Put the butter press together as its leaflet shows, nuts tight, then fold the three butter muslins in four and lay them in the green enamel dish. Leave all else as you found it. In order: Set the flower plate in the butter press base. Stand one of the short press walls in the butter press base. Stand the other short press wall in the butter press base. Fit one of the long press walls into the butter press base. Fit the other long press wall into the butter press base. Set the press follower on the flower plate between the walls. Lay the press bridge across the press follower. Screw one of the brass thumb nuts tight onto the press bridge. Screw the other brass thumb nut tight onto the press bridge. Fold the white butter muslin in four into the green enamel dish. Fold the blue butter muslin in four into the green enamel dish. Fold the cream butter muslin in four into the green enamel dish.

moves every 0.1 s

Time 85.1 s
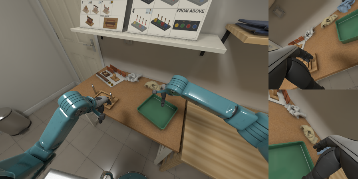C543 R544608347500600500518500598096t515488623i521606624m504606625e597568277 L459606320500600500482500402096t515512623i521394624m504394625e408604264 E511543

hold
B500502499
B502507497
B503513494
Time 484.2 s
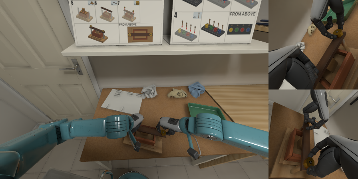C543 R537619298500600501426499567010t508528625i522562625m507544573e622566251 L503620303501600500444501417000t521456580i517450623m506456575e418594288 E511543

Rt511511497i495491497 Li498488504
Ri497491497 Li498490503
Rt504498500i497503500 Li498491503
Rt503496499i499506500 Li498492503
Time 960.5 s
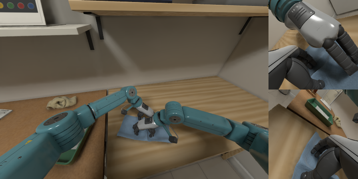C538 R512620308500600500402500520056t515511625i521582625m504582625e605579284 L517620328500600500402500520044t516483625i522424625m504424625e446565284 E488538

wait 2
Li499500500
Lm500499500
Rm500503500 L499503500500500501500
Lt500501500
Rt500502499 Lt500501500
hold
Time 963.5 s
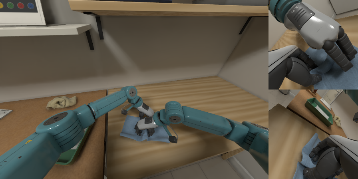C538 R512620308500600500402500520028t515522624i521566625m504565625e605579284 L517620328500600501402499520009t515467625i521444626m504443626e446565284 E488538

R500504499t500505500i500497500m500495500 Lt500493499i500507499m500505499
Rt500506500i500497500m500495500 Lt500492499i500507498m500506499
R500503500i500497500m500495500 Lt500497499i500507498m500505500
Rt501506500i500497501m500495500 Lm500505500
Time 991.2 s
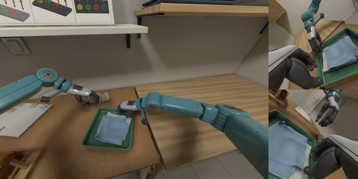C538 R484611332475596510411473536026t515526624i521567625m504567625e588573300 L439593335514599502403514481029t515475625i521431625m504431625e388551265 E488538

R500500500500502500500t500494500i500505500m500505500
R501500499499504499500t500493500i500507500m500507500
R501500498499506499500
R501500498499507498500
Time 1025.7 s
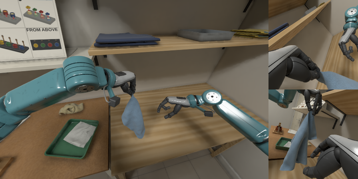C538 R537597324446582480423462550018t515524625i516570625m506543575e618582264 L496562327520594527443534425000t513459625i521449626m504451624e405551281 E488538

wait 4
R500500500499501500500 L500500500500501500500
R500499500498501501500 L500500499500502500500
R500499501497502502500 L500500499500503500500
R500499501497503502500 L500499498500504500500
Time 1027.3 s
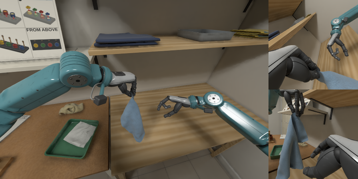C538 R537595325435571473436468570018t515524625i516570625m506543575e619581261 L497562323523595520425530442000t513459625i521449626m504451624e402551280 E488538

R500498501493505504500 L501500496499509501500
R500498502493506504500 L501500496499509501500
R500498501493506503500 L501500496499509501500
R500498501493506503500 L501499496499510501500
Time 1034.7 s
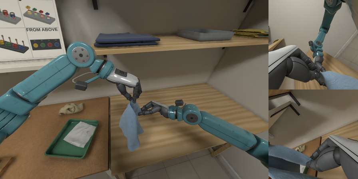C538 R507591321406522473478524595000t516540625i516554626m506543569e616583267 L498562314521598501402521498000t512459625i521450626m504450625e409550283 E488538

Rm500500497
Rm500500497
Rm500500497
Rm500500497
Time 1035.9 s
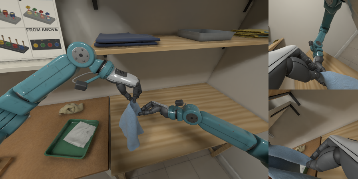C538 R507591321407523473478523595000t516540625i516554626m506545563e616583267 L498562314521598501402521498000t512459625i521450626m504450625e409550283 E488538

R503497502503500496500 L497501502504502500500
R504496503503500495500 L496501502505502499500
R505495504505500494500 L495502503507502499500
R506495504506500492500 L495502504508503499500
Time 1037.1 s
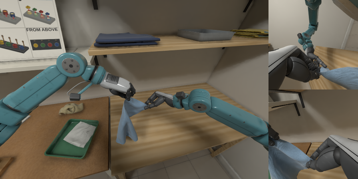C538 R515585326421559482482505598000t515540625i516553626m506545563e618574274 L492566321527591532404522519000t512459625i521450626m504450625e402557279 E488538

R504491504507500491500 L496505506510504500500
R504491504507500491500 L496505506510504499500
R504491504507499490500 L496506505510503499500
R503491504507499490500 L496506505510503499500
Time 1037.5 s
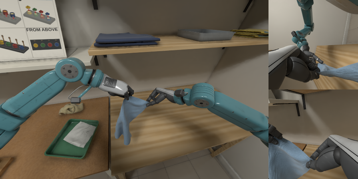C538 R517581328430571489482498598000t515540625i516553626m506545563e617571278 L490568324530585543406519527000t512459625i521450626m504450625e400560277 E488538

R503491504507500491500 L497506506509504499500
R503491504507500491500 L497507506509504499500
R502491504507500490500 L498507506510503499500
R501491503507499490500 L498507506510503499500
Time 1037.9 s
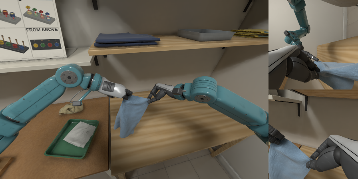C538 R518578330441581497481490598000t515540625i516553626m506545563e615570282 L489570327534578553408516535000t512459625i521450626m504450625e399564274 E488538

R501491503506499491500 L498506506509504499500
R502492503506500492500 L499506505508503500500
R501493503506500493500 L499505505507502500500
R500494502504500494500 L499505504506502499500
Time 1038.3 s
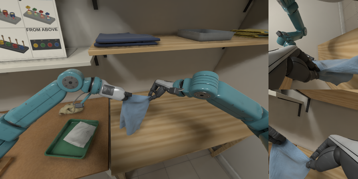C538 R519575332451587504478483596000t515540625i516553626m506545563e612568287 L489572329537570561409513540000t512459625i521450626m504450625e398567273 E488538

R500495502503500496500 L499503503505502499500
R500497501502500497500 L499502502
R501498500 L500501501502501500500
hold
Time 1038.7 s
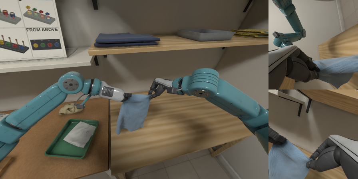C538 R519573332456589507478482596000t515540625i516553626m506545563e610568289 L489573330539567563411511543000t512459625i521450626m504450625e398568272 E488538

L500500500500500500500
hold
hold
hold
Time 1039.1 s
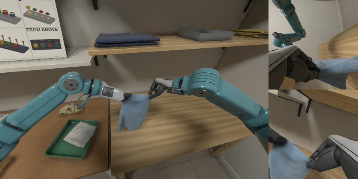C538 R520573332456589507478482596000t515540625i516553626m506545563e611568289 L489573330539567563411511543000t512459625i521450626m504450625e398568272 E488538

hold
hold
hold
hold
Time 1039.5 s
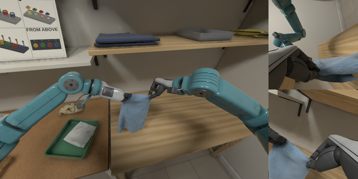C538 R520573332456589507478482596000t515540625i516553626m506545563e611568289 L489573330539567563411511543000t512459625i521450626m504450625e398568272 E488538

hold
hold
hold
hold
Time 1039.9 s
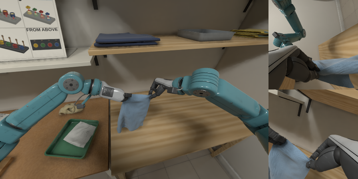C538 R520573332456589507478482596000t515540625i516553626m506545563e611568289 L489573330539567563411511543000t512459625i521450626m504450625e398568272 E488538

hold
hold
hold
hold
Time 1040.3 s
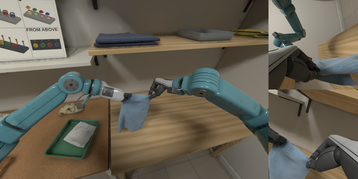C538 R520573332456589507478482596000t515540625i516553626m506545563e611568289 L489573330539567563411511543000t512459625i521450626m504450625e398568272 E488538

hold
hold
hold
hold
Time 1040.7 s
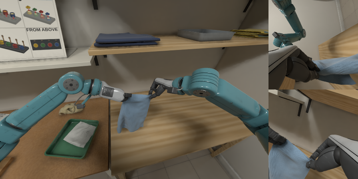C538 R520573332456589507478482596000t515540625i516553626m506545563e611568289 L489573330539567563411511543000t512459625i521450626m504450625e398568272 E488538

hold
hold
hold
hold
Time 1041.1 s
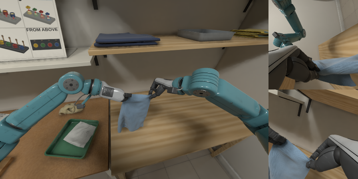C538 R520573332456589507478482596000t515540625i516553626m506545563e611568289 L489573330539567563411511543000t512459625i521450626m504450625e398568272 E488538

hold
hold
hold
hold
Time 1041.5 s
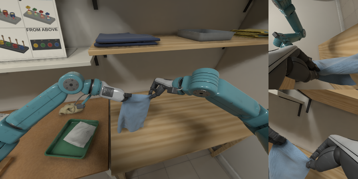C538 R520573332456589507478482596000t515540625i516553626m506545563e611568289 L489573330539567563411511543000t512459625i521450626m504450625e398568272 E488538

hold
hold
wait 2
Lt506472487i498520490m501509495
Lt505480492i499507497m501511493
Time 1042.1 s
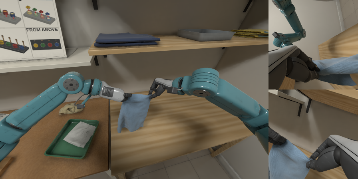C538 R520573332456589507478482596000t515540625i516553626m506545563e611568289 L489573330539567563411511543000t512459625i521450626m503450625e398568272 E488538

Lt503507502i499480504m502516477
Lt504531503i498461503m504513461
Lt502549499i498449498m504506455
Lt499541497i496464495
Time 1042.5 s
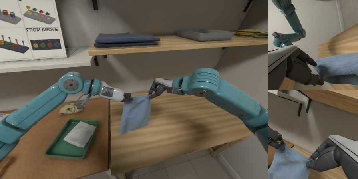C538 R520573332456589507478482596000t515540625i516553626m506545563e611568289 L489573330539567563411511543031t516485628i520414629m506463587e398568272 E488538

Lt500527495i496480495
Lm500498497
Lm500498497
hold
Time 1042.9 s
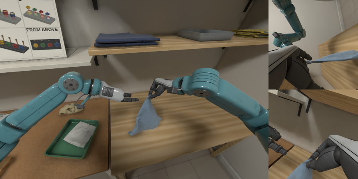C538 R520573332456589507478482596000t515540625i516553626m506545563e611568289 L489573330539567563411511543070t516511623i516394624m507457575e398568272 E488538

Lt500492501i500503501
R499499500501500500500 L499501499499499499500t499486502i499508502
R499498500501499499500 L497501498498498498500t499484501i499511501
R499497499 L496502498497498497500t500487500i500512500
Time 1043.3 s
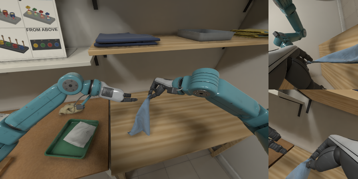C538 R519573332456590507477481595000t515540625i516553626m506545563e610568289 L488574330539567563410513542055t515499625i515402626m507456574e397569271 E488538

R499496499501500499500 L495503497496497497500t500489500i500511500
R499495499501500499500 L494503496495496496500t500487500i500512500
R499495499501499498500 L493503495494496495500t500485500i500513500e491503491
R498494499501499498500 L492504495493496494500t500488500i500512500
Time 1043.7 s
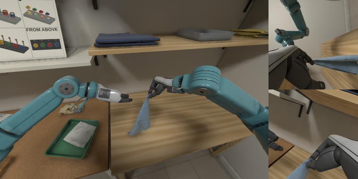C538 R519571332458590508476480595000t515540625i516553626m506545563e609567290 L486575328540569560409521536031t515483625i515418625m507456574e395570268 E488538

R498493500501499498500 L492505495493495493500t500492500i500512500
R498492499502499497500 L490505494492494493500t500499500i500507500
R498492499502499497500 L489505493491493492500t500498500i500505500
R497491498502499497500 L489506493490492491500i500503500
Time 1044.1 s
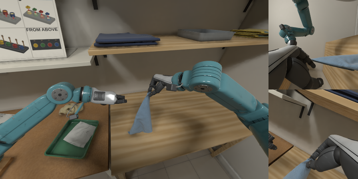C538 R518568332461592510474479594000t515540625i516553626m506545563e607565293 L482577325542572555409535525020t515477625i515428625m507456574e391574262 E488538

R497491498502498497500 L489507492490492491500t501489498i501512498m500500498
R497491499502498497500 L489507493490492491500t500497499i500503499m499500500
R498491499502499497500 L489507493489492490500t500501500i500499500m500500501
R498491499502499496500 L490507494489492490500
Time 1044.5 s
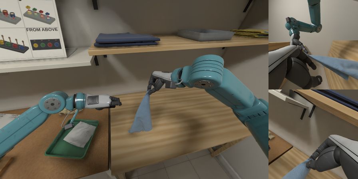C538 R517564331465593512471477593000t515540625i516553626m506545563e604563297 L477580322546574549413550507012t515472624i516434624m506456574e387577254 E488538

R497492499502499496500 L491507494489492490500
R497493499502499497500 L492507495489492490500
R498493499502498497500 L494507496489492490500
R498493498502498497500 L496507497490492491500
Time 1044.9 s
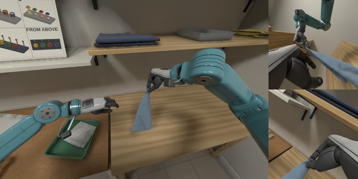C538 R516561331470594514468476592000t515540625i516553626m506545563e601561300 L474583320552574543422562488016t515475624i515431625m507456574e384580247 E488538

R498494499501499497500 L497508498490492491500
R498495499501499497500 L497508499489492490500
R498495499501499498500 L498508499489492490500e496501490
R498495499501499498500 L498507498489492491500e496500491
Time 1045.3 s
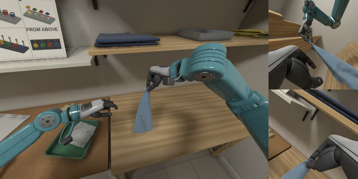C538 R516559330473595515465476591000t515540625i516553626m506545563e599559302 L473586319557573538434568469016t515475624i515431625m507456574e383582242 E488538

R498495499 L498507498489492491500e497502491
R498495499501499498500 L498508499489492490500
R499495499 L498508499490491490500
R499495499501499498500 L499508499490491491500
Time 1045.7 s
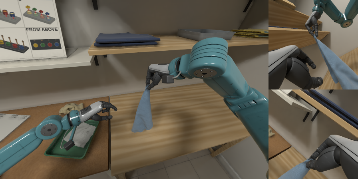C538 R515556330475596516463476590000t515540625i516553626m506545563e597557304 L472589318563570534449570450016t515475624i515431625m507456574e382583238 E488538

R498495499 L499508499489492491500
R498495499501499498500 L499508499489492490500
R498496499502499498500 L498508499489492490500
R499496499 L499508499489492490500
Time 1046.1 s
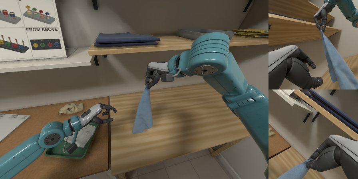C538 R515554329478596517461475589000t515540625i516553626m506545563e595555305 L472593317569565531466567434016t515475624i515431625m507456574e384587234 E488538

R499495499501500499500 L499508499489492490500
R499495499501499498500 L499508499489492491500
R498496499501499498500 L498508499489491491500
R498497499501499498500 L499508499489491490500
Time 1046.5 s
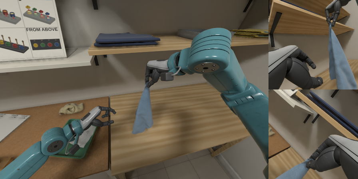C538 R514553329480596519460475588000t515540625i516553626m506545563e594554306 L472596317574560529484559421016t515475624i515431625m507456574e390596227 E488538

R499496499501499498500 L499509499490492490500
R499497499501499498500 L499509499490492491500
R498497500 L499509499489492491500
R499497500501500499500 L499508499489491490500
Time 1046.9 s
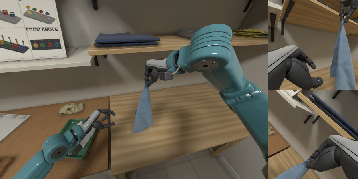C538 R513551329482596520458474587000t515540625i516553626m506545563e592552307 L472599316579554529502546411016t515475624i515431625m507456574e398604221 E488538

R499497499501499498500 L499508499489491490500
R499498499501499498500 L500508499489492491500
R499498499501499498500 L500508500490492491500
R499498499501499498500 L499508500490492491500
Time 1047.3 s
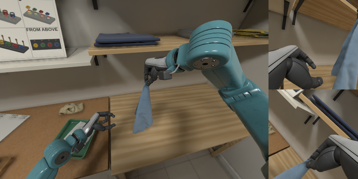C538 R513550329484597521457474586000t515540625i516553626m506545563e591551308 L471602316583547532519530406016t515475624i515431625m507456574e409610215 E488538

R499498499 L499508499491493492500
R499499500501500499500e502494500 L500507499492494493500
R499499500501500499500e504491499 L500506500492494493500
R500499499501499499500e503493499 L500505500493495494500
